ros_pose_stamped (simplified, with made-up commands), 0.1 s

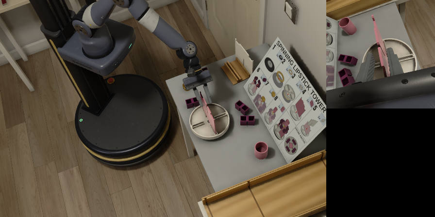R 688 -84 152, 60 -49 -64, -64 -77 -1, 27. Base. Camera 1237 -880 1636, -39 39 -83, 85 51 -15
pose: {position: {x: 0.6883, y: -0.0840, z: 0.1521}, orientation: {x: 0.851, y: -0.308, z: 0.401, w: 0.142}}
gripper: {position: 0.0266}
base: {forward: 0.0000, left: 0.0000, turn_left: 0.000}

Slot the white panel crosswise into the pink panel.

pose: {position: {x: 0.6882, y: -0.0841, z: 0.1522}, orientation: {x: 0.851, y: -0.309, z: 0.401, w: 0.142}}
gripper: {position: 0.0305}
